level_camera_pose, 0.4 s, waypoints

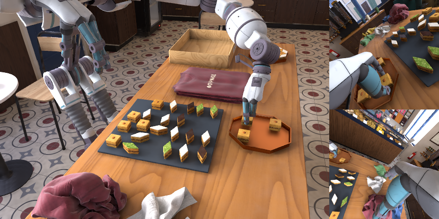R -210 246 630, 0 100 0, 79 0 -61, 119, tips 21 -14 152, 30 130 154, 6 130 155. L 299 615 884, 0 100 1, 36 -1 93, 23, tips 21 -29 154, 22 -89 155, 9 -55 81. Base. Camera 652, -2 54 84, 100 5 0
R448561408500600500579500439119t500500500i500500500m500500500 L575654471500600501536499593023t500500500i500500500m500500500 B500500500

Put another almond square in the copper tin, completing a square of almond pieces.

R448562407 L575654471501600500537500593028t500505500i499497500m500500505
